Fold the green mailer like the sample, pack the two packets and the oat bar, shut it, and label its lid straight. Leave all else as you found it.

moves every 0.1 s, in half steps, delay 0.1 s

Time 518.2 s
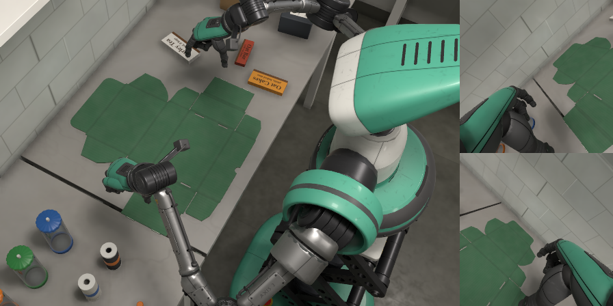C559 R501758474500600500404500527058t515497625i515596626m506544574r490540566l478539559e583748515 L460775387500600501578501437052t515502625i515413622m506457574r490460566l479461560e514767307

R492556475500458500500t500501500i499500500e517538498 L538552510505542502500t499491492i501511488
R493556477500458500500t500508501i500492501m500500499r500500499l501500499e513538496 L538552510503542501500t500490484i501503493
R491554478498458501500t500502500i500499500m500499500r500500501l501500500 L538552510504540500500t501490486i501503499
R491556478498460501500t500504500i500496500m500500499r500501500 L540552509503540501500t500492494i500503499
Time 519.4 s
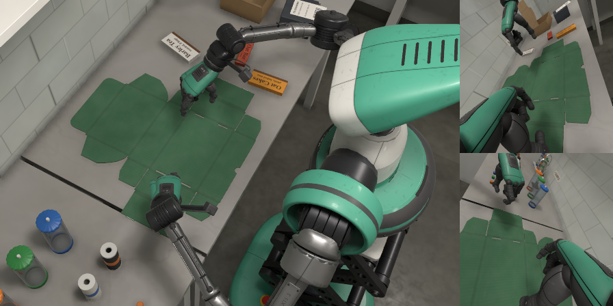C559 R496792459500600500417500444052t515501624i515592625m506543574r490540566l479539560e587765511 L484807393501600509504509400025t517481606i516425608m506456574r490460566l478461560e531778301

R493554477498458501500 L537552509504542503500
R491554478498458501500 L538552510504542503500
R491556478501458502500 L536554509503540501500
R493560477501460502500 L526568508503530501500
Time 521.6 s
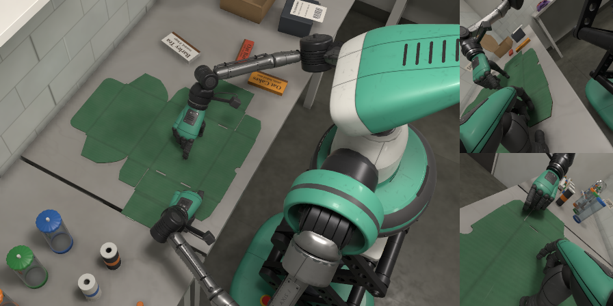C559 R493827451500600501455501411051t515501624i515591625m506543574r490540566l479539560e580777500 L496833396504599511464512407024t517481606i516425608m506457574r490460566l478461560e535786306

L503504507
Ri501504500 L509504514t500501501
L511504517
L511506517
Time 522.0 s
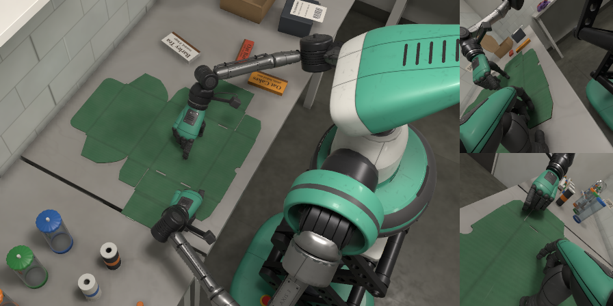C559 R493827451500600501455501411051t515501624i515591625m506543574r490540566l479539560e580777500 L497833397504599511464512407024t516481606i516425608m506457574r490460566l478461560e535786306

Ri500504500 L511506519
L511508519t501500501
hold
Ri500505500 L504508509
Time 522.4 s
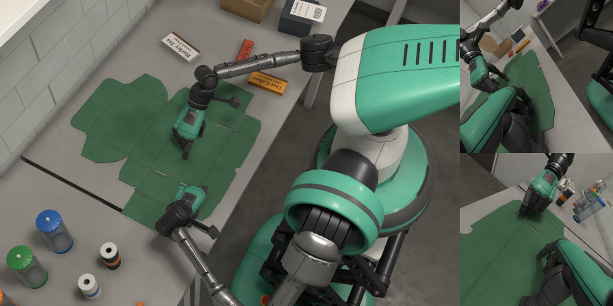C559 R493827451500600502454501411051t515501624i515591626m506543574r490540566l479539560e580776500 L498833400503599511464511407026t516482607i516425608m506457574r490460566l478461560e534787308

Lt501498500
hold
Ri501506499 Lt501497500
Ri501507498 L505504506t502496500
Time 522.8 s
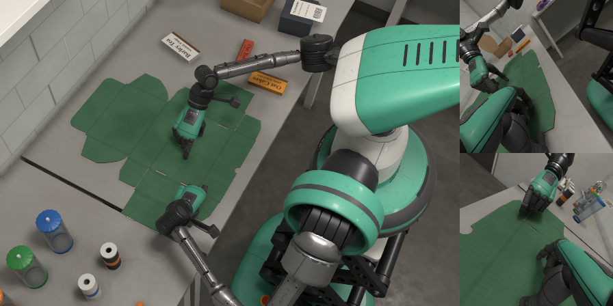C559 R493827451500600501454501411051t515501624i515591626m506543574r490540566l479539560e580776500 L498833400503599511464511407027t516483607i516425608m506457574r490460566l478461560e534787308

L505498506
L504488509t502495499
L504476509504500498500
L505466511505500497500t502494498
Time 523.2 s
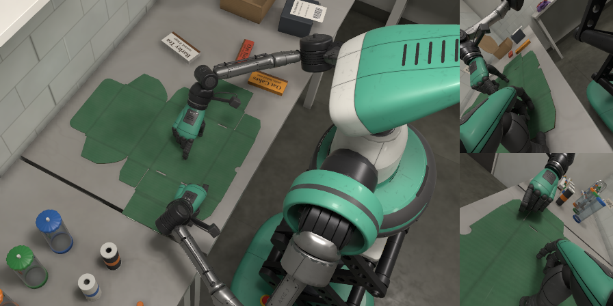C559 R493827451500600501454501411052t515501624i515592625m506543574r490540566l479539560e580777500 L499832401504599511464512407027t517483608i516425608m506457574r490460566l478461560e534787308

L506466513505500497500
L508468516505500497500t500494498
Ri500505500 L509470518505500497500t500494498
L510472520505500497500t500494498
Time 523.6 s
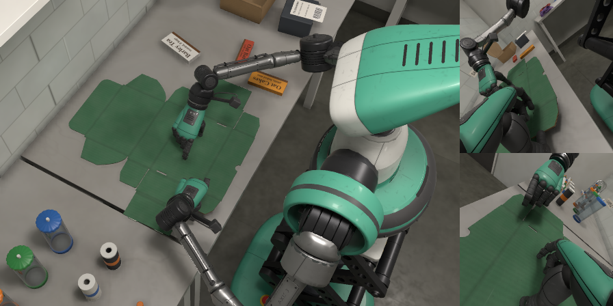C559 R493827451500600502454502411052t515501624i515593625m506543574r490540566l479539560e580776500 L500825403505599514464515408026t519482607i516425608m506457574r490460566l478461560e534786308

L511474523505500497500t500494498
L510478520505500497500
R502514499505500496500 L505484511
L494500492
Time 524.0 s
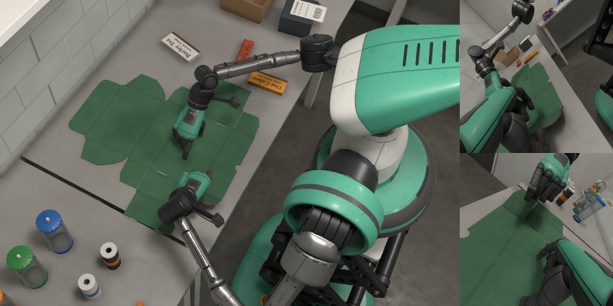C559 R493827451500600502454502411052t515501624i515592626m506543574r490540566l479539560e580776500 L501820406506598517465518408022t518479605i516425608m506457574r490460566l478461560e533786308

L478520464504500498500
R502514499 L473542453504500498500t499503501
L481558465t498504502
L492556488
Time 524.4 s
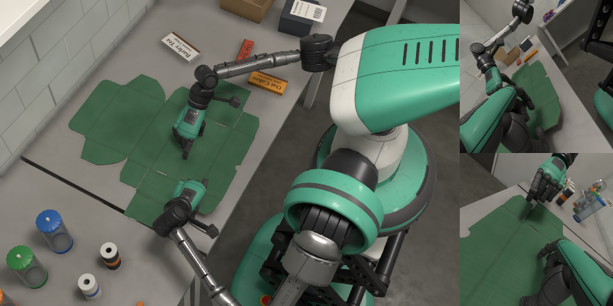C559 R493827451500600502454502411052t515501624i515593626m506543574r490540566l479539560e580776500 L498825400507598519465521409022t518478605i516425608m506457574r490460566l478461560e535785306

Ri501504499 L501540506t499502501
L507520519500500500500
L513508527
L513492527502500499500
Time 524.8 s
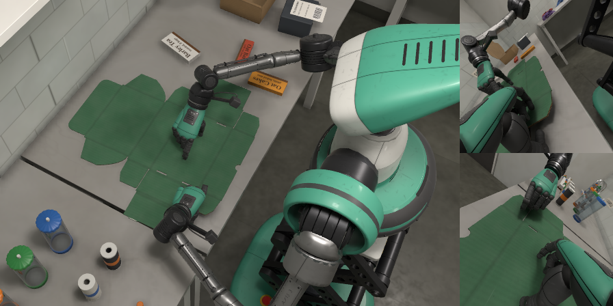C559 R493827451501600502454502411052t515501624i515593625m506543574r490540566l479539560e580776500 L499832402507598519465521409024t517480607i516425608m506457574r490460566l478461560e537788308

Ri501503500 L510474522505500497500
L506462517509500496500
L507462514515500495500
Ri501503500 L511462523519500493500
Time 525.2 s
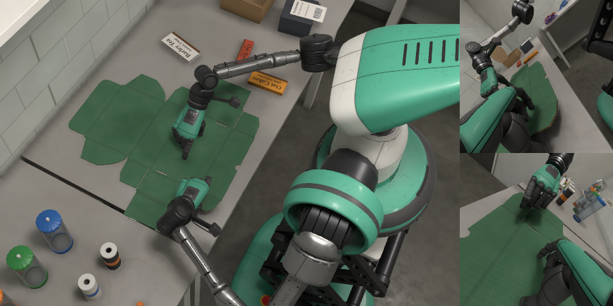C559 R493827451500600502454502411052t515501624i515593625m506543574r490540566l479539560e580776500 L501827406509597523465525410025t517481607i516425608m506457574r490460566l478461560e536789308

L521460539521500492500t499500500e511520519
R502514499i501503500 L527462556518500491500
Ri501503500 L531472565513500494500
L533490568
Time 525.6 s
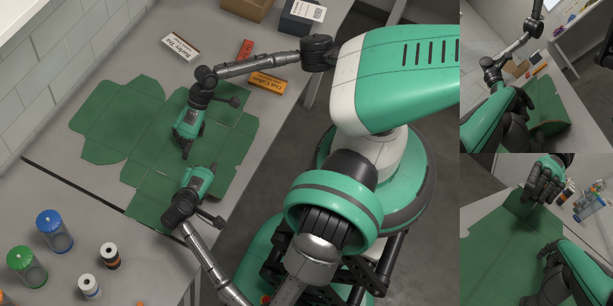C559 R493827451500600502454502411052t515501624i515593625m506543574r490540566l479539560e580776500 L506819414514592536467538414025t516481607i516425608m506457574r490460566l478461560e538792311

L535512568500500500500t500500499
L530534563493500503500
L526552554487500504500t501500499
L518548538487500504500t502500500
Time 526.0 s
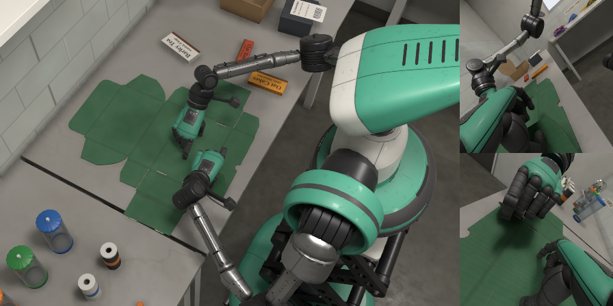C559 R493827451500600502454502411052t515501624i515593625m506543574r490540566l479539560e580776500 L513822427513593534466536413025t516481606i516425608m506457574r490460566l478461560e537796319

L507528519
Ri501502500 L496490497495500504500
L488450479491498504500
L481422465487500506500
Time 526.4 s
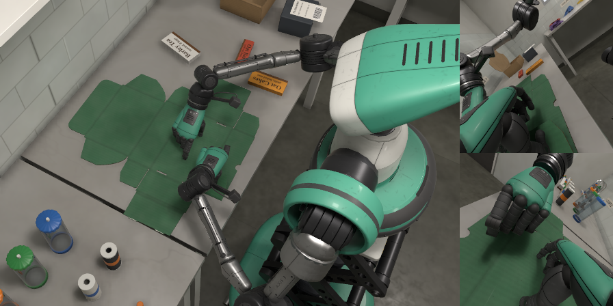C559 R493827451500600502454502411052t515501624i515593625m506543574r490540566l479539560e580776500 L514825430511595528465530411025t518481606i516425608m506457574r490460566l478461560e536798324

L476414454487500504500t499500500
L458436454488500503500
L428470461494496501500e474482497
L403496469
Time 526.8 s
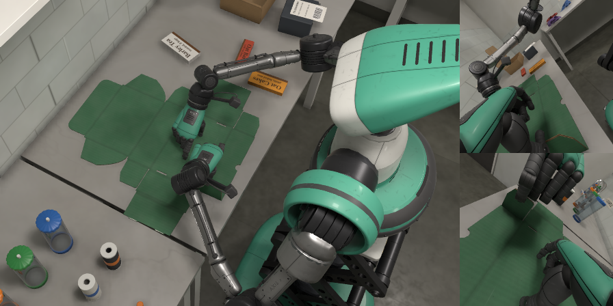C559 R493827451500600502454502411052t515501624i515593625m506543574r490540566l479539560e580776500 L505811421507598520465521409025t517481606i516425608m506457574r490460566l478461560e527791320

L394508474499494498500
L392506474500494500500
L396508473500494500500
L396508477499496503500
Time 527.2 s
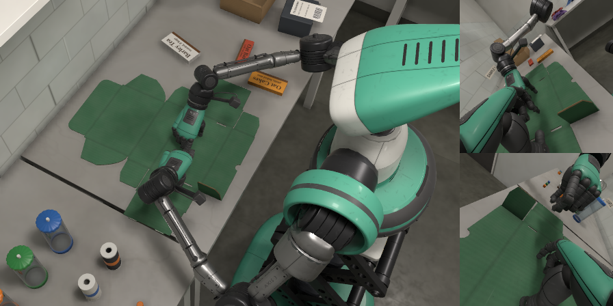C559 R493827451500600502454502411052t515501624i515593625m506543574r490540566l479539560e580776500 L484812415507598520469521407025t517481606i516425608m506457574r490460566l478461560e522789322

L397514490
Ri501501500 L399522507495500503500
L402530523493502503500
L406534534491506504500
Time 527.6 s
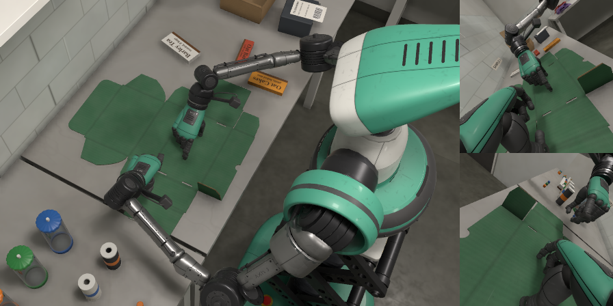C559 R493827451500600502454502411052t515501624i515592625m506543574r490540566l479539560e580776500 L467815415506598518469519407025t517481606i516425608m506457574r490460566l478461560e515787329

L407540538491508504500
L421550534493506503500
L443568525495502503500
Ri500502501 L469570513
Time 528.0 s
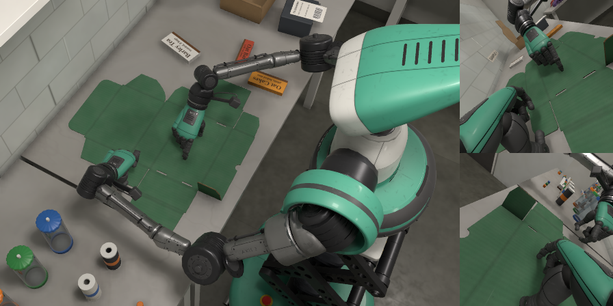C559 R493827451500600502454502411052t515501624i515592625m506543574r490540566l479539560e580776500 L449826422505599512465513407025t517481606i516425608m506457574r490460566l478461560e504779350

L487556506499500503500
L499534507
L505516515
L508506521
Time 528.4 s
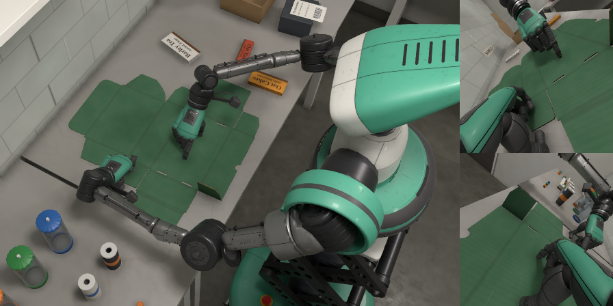C559 R493827451500600502454502411052t515501624i515592626m506543574r490540566l479539560e580776500 L448834423505599512464513408025t517481606i516425608m506457574r490460566l478461560e504779354

Ri501502499 L511504523
L509504518
L507504514t501499500
Lt501498500
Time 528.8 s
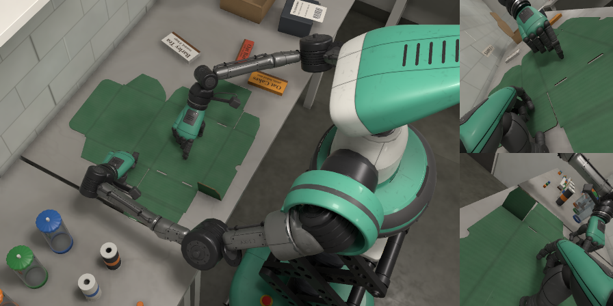C559 R493827451500600502454502411051t515501624i515591626m506543574r490540566l479539560e580776500 L449833425504599512464512407026t516483607i516425608m506457574r490460566l478461560e504779355

Ri501504499 Lt501497500
hold
Ri500505499 Lt502496499
L505500506
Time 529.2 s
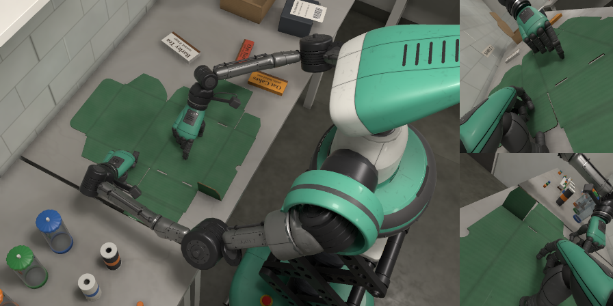C559 R493827451501600502454502411051t515501624i515591625m506543574r490540566l479539560e580776500 L449833426504599511464512407027t516483607i516425608m506457574r490460566l478461560e504779356

L505494506t502495499
Ri500505500 L506482508
L505470511504500498500t502494498
L506466513505500497500
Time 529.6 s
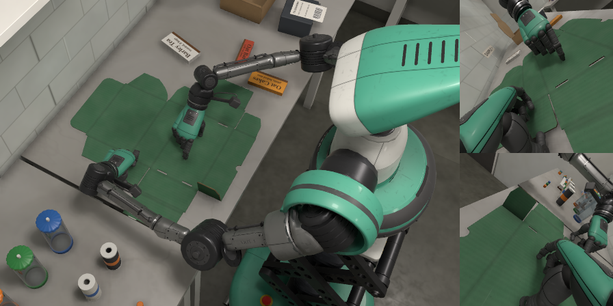C559 R493827451501600502454502411051t515501624i516591625m506543574r490540566l479539560e580777500 L450831426504599512464512407027t517483607i516425608m506457574r490460566l478461560e505779355

L507468514505500497500
Ri500506500 L511472517505500497500t502494498
Ri499506500 L512472521505500497500
Ri499507500 L514476524505502496500
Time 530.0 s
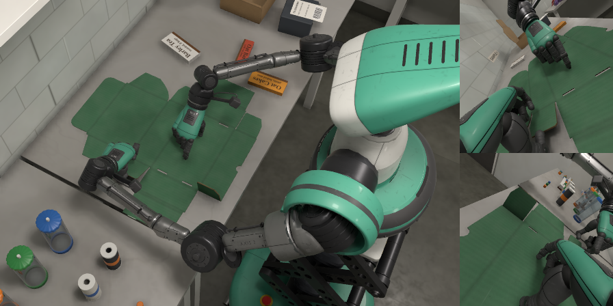C559 R493827451501600502455502411051t515501624i516591626m506543574r490540566l479539560e580776500 L451824429505599516465516408024t517481606i516425608m506457574r490460566l478461560e504779354

L512480525505502496500t502495498
L509486518
L502496504t502497499
Ri499508498 L489514477503500496500t503499501
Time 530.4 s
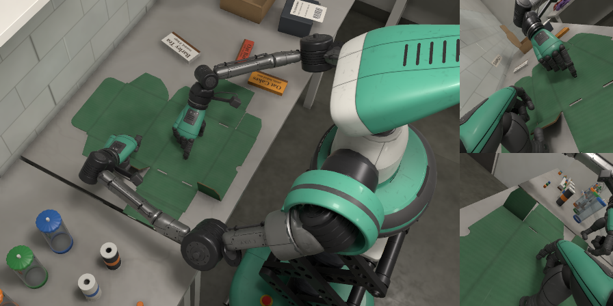C559 R493827451500600502455502411051t515501624i515591626m506543574r490540566l479539560e580776500 L452819432506598517464518409021t517477604i516425608m506457574r490460566l478461560e504779355

L477534453505498497500t502501501
L476552454t498503502
L485562474502500499500t497504501
L496550500
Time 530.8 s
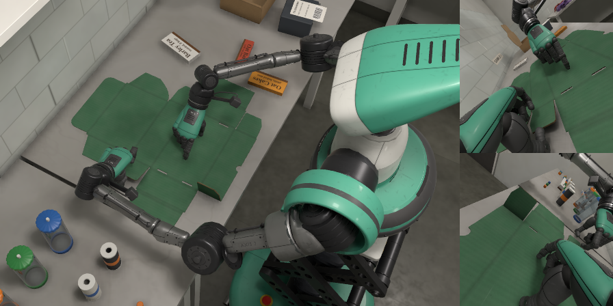C559 R493827451501600502455502411052t515501624i515593625m506543574r490540566l479539560e580777500 L449827424507598520465521409022t518478606i516425608m506457574r490460566l478461560e504779353

L502530514
L510512524
L511502528
Ri499505499 L510484526504500498500
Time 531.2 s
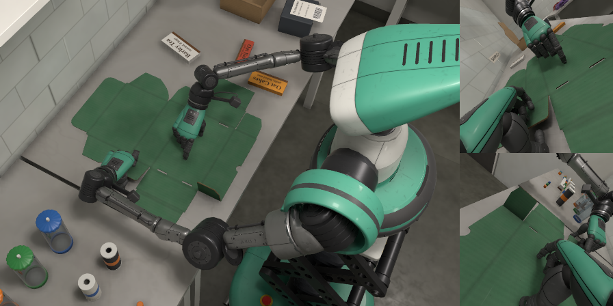C559 R493827451501600502455502411052t515501624i515593625m506543574r490540566l479539560e580776500 L451832427507598520464521409024t517480606i516425608m506457574r490460566l478461560e505780356

L507468519507500497500
L507462514513500494500
L505464515517498494500t501500500
L509466529517486494500
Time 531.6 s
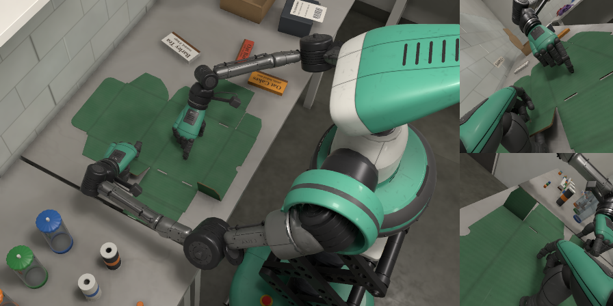C559 R493827451501600502455502411052t515501624i515593625m506543574r490540566l479539560e580776500 L452826431510596525465527410024t517481606i516425608m506457574r490460566l478461560e506781356

L512466543517472494500
L517468554515466495500e532538478
L520474559513468496500t500500501e531532485
Ri500505499 L526494567506480499500
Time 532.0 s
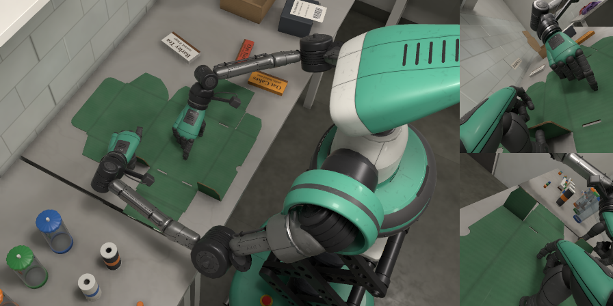C559 R493827451501600502455502411052t515501624i515593625m506543574r490540566l479539560e580777500 L455819441507593537482538409025t518481606i516425608m506457574r490460566l478461560e510786353

L531518574498492501500t499500500
L532546571489500501500
L524560559483500502500t499499500
Ri500504500 L513544536486500502500
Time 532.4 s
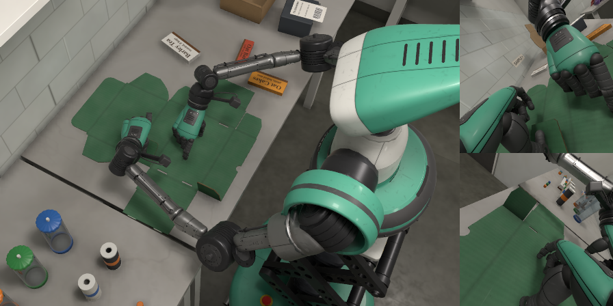C559 R493827451501600502455502411052t515501624i515593625m506543574r490540566l479539560e580776500 L461824454505594535488535407025t517481606i516425608m506457574r490460566l478461560e513789358

L503514512
L491468486494498501500
L485434469489498501500t500500499
Ri499504500 L477416458486500502500
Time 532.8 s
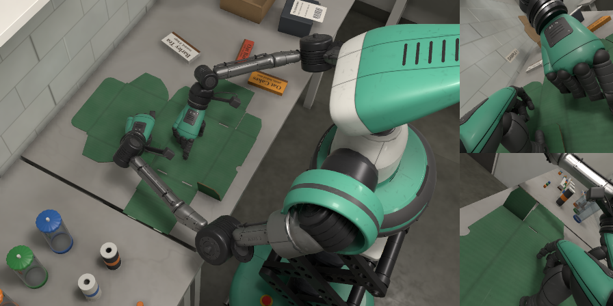C559 R493827451501600502455502411052t515501624i515593625m506543574r490540566l479539560e580777500 L462823456503596528488529405024t516480607i516425608m506457574r490460566l478461560e512788361

Ri499504500 L477424449486502502500
L487450426489508501500
L501480406493516499500
L510498391496520500500t500500501
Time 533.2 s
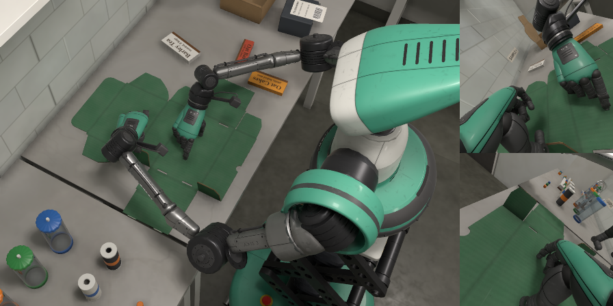C559 R493827451501600501455501411052t515501624i515593626m506543574r490540566l479539560e580776500 L459811443502598520485520403024t516481606i516425608m506457574r490460566l478461560e508783354

L511502390497520499500
L509504394497520499500
L509508398496518500500
L505518404496500500500
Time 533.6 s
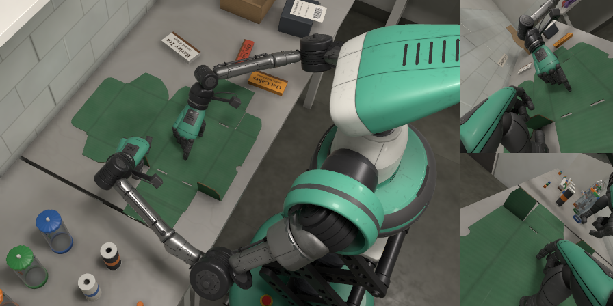C559 R493827451500600501455502411052t515501624i515592626m506543574r490540566l479539560e580777500 L461810422504598518472518406024t516481607i516425608m506457574r490460566l478461560e509784340

L502530412495480498500
L500538418495468498500
L498540423496464500500
Ri500504498 L498544428496462500500
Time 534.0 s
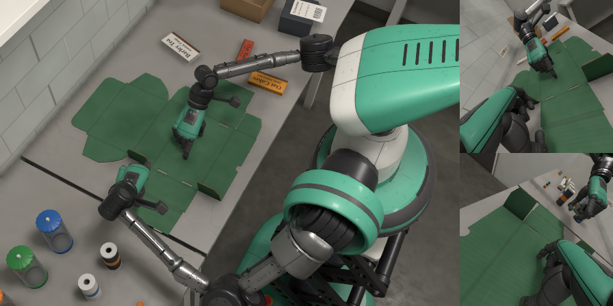C559 R493827451501600501455501411052t515501624i515592626m506543574r490540566l479539560e580777500 L462816404502599515485515402024t516481607i516425608m506457574r490460566l478461560e516785325

L498548432496464500500
L497562448496474500500
L497574466497484499500
L498566486
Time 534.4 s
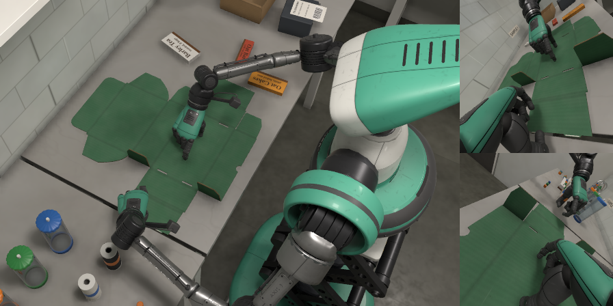C559 R493827451501600502455502411052t515501624i515593624m506543574r490540566l479539560e580777500 L462826392499599513506513401024t516481607i516425608m506457574r490460566l478461560e526786313

Ri500503500 L499544498
Ri500503501 L503522510
Ri499503501 L508510516
L511508523
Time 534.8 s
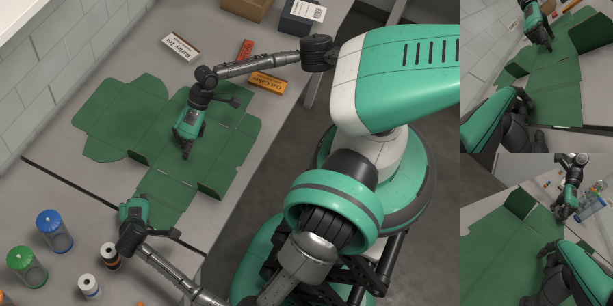C559 R493827451501600502455502411052t515501624i515593625m506543574r490540566l479539560e580776500 L462833392499599512508512401024t516481606i516425608m506457574r490460566l478461560e529788314

L510506526
Ri500503500 L507506519
L504508513502500499500t502499500
Lt503498500
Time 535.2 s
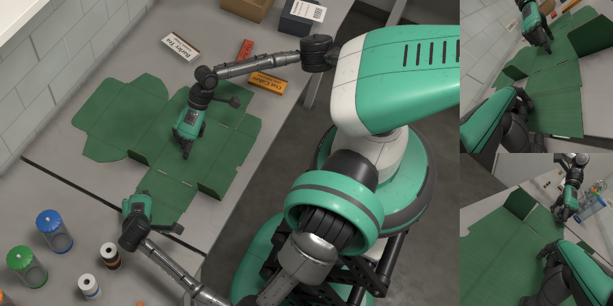C559 R493827451500600502455502411051t515501624i515591626m506543574r490540566l479539560e580776500 L464833394498599511508512401026t514482607i516425608m506457574r490460566l478461560e529789314

Ri500505499 Lt504498500
hold
Ri501505499 L504504509t505497499
L503498507t505496499
L504486509504500498500t506496499
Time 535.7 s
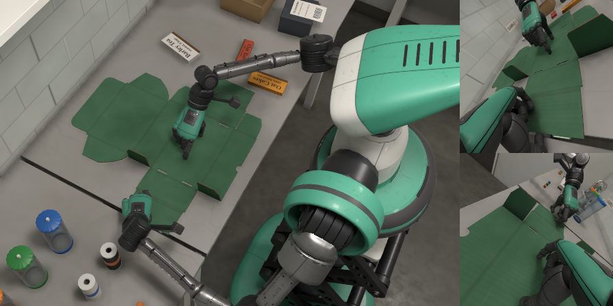C559 R493827451501600502454502411051t515501624i515592625m506543574r490540566l479539560e580777500 L464833394498599511508511401027t514483607i516425608m506457574r490460566l478461560e529789314

Ri500505500 L505474511t506495498
L507466514506500499500t506495498
L511466517506500499500t506494498
L511470519506500499500t506495498
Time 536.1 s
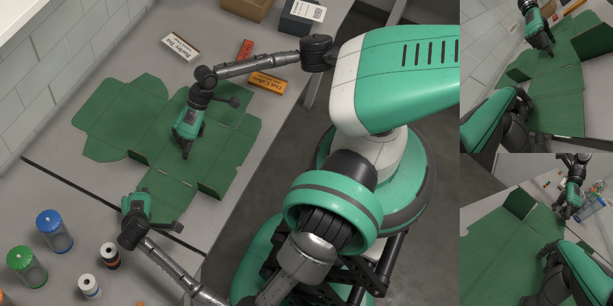C559 R493827451501600502454502411052t515501624i515592626m506543574r490540566l479539560e580776500 L464829395498599513507513401026t516482607i516425608m506457574r490460566l478461560e528788314

Ri500506499 L512472521506500499500t506495498
L514474524t506494498
L516476528506500499500
L515482526
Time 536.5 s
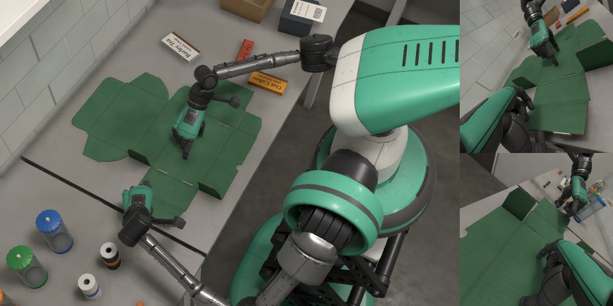C559 R493827451501600502454502411051t515501624i515592626m506543574r490540566l479539560e580776500 L465823397498599517507517402025t517481606i516425608m506457574r490460566l478461560e528787313

L508490516
L497504495502498499500
Ri500505499 L483524466504498498500t504499500
Ri499505499 L477544458t502499500
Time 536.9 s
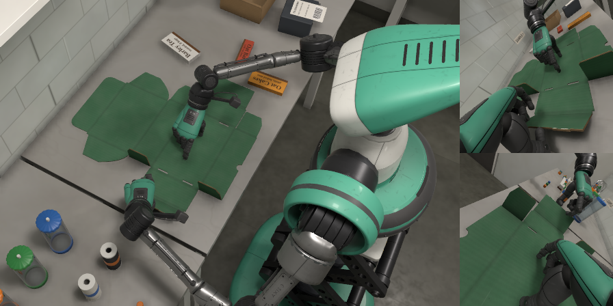C559 R493827451501600502454502411052t515501624i515593625m506543574r490540566l479539560e580776500 L466819399498598519507519402022t520478605i516425608m506457574r490460566l478461560e528787313

L479560466503500501500t496503501
L492558488t495503502
Ri500504499 L501542506
L507520519t498502501
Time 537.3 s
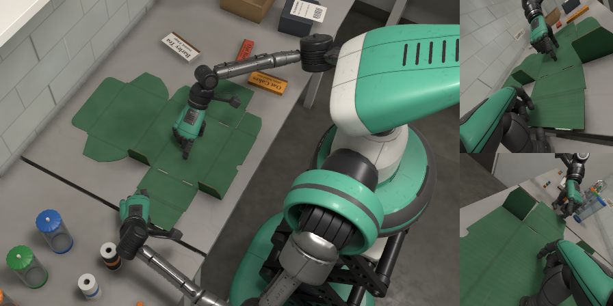C559 R493827451501600502454502411052t515501624i515593625m506543574r490540566l479539560e580777500 L463830393498598521507521402023t519479606i516425608m506457574r490460566l478461560e531789313

Ri500504500 L511508528t499501500
L511484528509500500500
L508452525522500500500
L507428523534500501500
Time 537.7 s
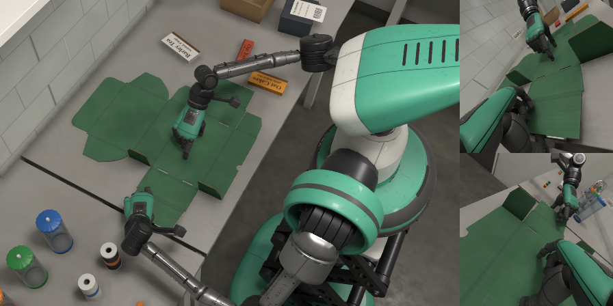C559 R493827451501600502455502411052t515501624i515593625m506543574r490540566l479539560e580776500 L465831398498597522507522403025t517481607i516425608m506457574r490460566l478461560e532791314

Ri500504499 L511418528537500502500
L517418536534500501500
L524420546528500502500
Ri499504500 L530428557521500501500
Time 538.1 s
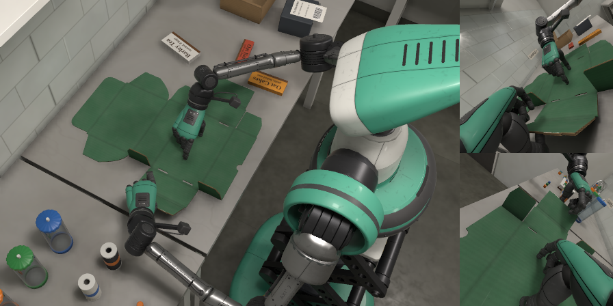C559 R493827451501600502455502411052t515501624i515592625m506543574r490540566l479539560e580776500 L467816404496590544507544411025t517481607i516425608m506457574r490460566l478461560e535793315

L534436566512500501500
L537448576506500499500
L540464583506500499500
L543480588509500500500
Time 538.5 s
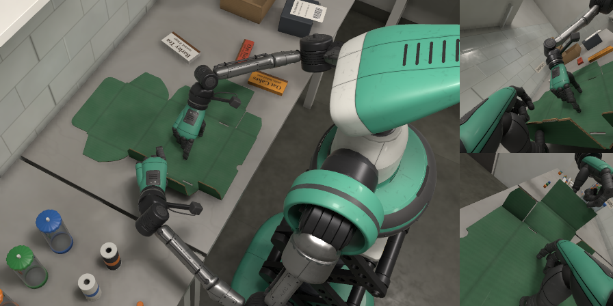C559 R493827451501600502455502411052t515501624i515592626m506543574r490540566l479539560e580776500 L475801419495585553507553416025t516481606i516425608m506457574r490460566l478461560e534795319

L543494590512500501500
L543508588513500500500
L544522586518500500500
Ri500504499 L534524566516500501500
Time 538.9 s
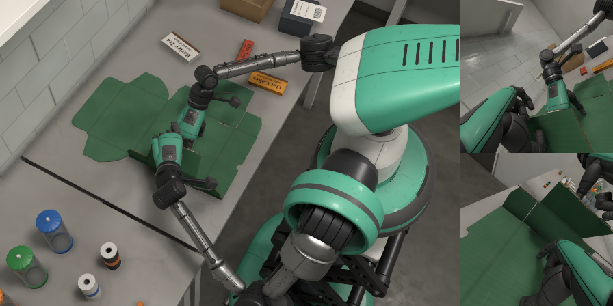C559 R493827451501600502455502411052t515501624i515592626m506543574r490540566l479539560e580776500 L483799435495581558507558419024t516481606i516425608m506457574r490460566l478461560e535798326

L517516534
hold
Ri500503500 L497502499
hold
